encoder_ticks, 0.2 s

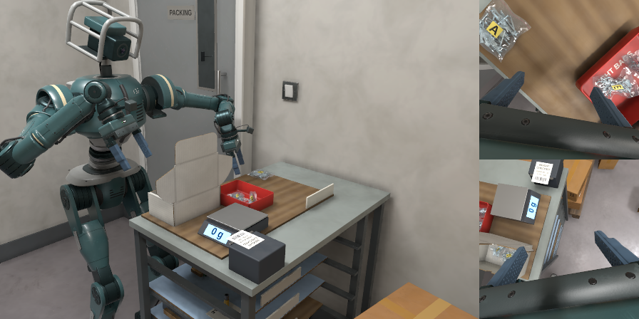R joints 69 44 -40 109 -109 101 23, 511 -198 293, 45 23 -86, 47 -88 1, 110. L joints 35 75 -43 128 -121 90 82, 383 354 99, 24 18 -95, 57 -82 0, 108. Torso joints 422. Base. Camera 1453 -785 664, -65 69 -32, 73 69 2
2838,2547,1594,3290,810,3195,2311,110,2448,2904,1562,3508,672,3075,2981,108,422,0,0,2048

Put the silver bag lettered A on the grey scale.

2838,2547,1594,3290,810,3195,2311,110,2441,2902,1560,3483,648,3106,3059,108,422,0,0,2048
